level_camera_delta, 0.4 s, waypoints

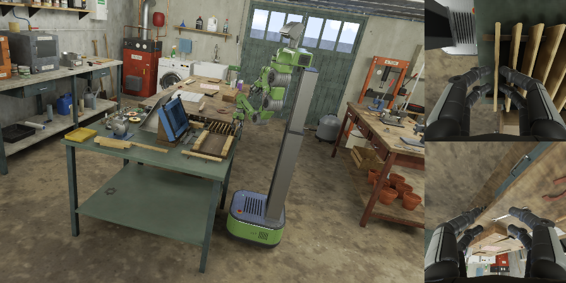R 480 579 2634, -20 91 38, -89 0 -47, 48, tips 18 -32 147, 18 32 146, -18 32 146, -18 -32 146. L 309 794 2181, 0 100 0, -98 0 21, 13, tips 18 14 146, 18 -14 147, -18 -15 146, -18 14 147. Base. Camera 833, 6 39 92, 99 -14 0

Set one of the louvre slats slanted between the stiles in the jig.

R500500500500500500501t500500501i500500500m500500500r500500500 L501506500500500500501t500500500i500500500m500500500r500500500 B500500500
